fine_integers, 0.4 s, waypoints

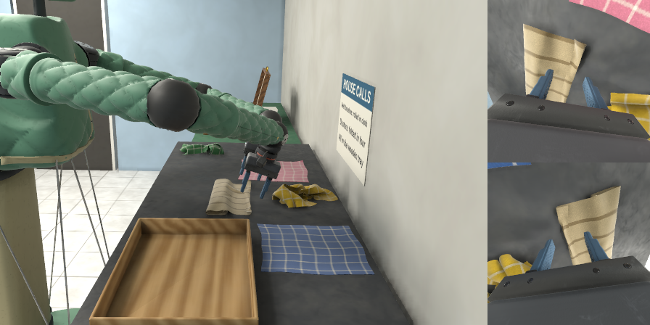R 754 -90 913, -31 3 -95, -95 -1 31, 57. L 749 92 912, -31 -3 -95, 95 1 -31, 58. Base. Camera 720 -1458 1431, 0 96 -29, 100 0 2
75353,-8953,91254,20666,-20637,-3592,5737,74863,9243,91208,-20525,-20751,3626,5763,0,0,0

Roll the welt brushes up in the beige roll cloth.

71562,-8157,92650,21737,-21766,-3055,7036,71271,8538,92573,-21595,-21870,3008,7062,0,0,3
